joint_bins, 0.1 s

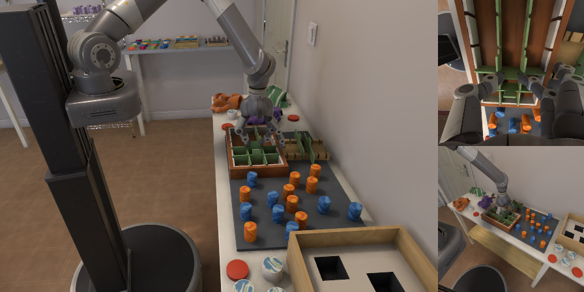R joints -28 53 -48 113 47 52 -57, 538 -89 911, -1 1 -100, 97 -23 -2, 27, tips 0 -27 176, 30 94 177, 0 24 178, -30 94 176. Torso joints 865. Camera 198 -930 1453, 20 82 -53, 97 -26 -4

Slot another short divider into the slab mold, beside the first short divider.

126 124 125 129 124 130 129 53 128 127 128 128 128 128 128 129 128 128 128 128 128
